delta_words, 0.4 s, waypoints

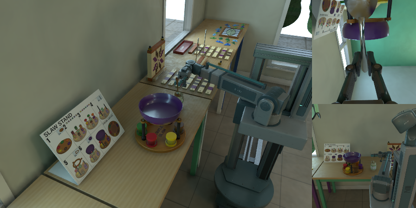R 139 753 1298, -45 7 -89, 89 0 -45, 12. Base. Camera 971, 0 58 82, 100 0 0

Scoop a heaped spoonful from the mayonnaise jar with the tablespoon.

R down 65 near 1 tipaway 1 close 12 B500500500
